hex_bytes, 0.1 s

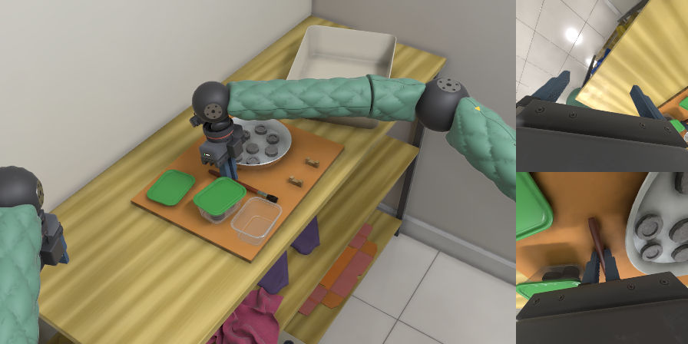R -65 946 1015, 16 98 -10, 53 0 85, 11. L -355 805 601, 0 100 0, 19 0 98, 110. Camera 972, 0 67 74, 100 0 0

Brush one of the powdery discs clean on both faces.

7E480E76881780281AFEF7D88948148007FE85F5D1
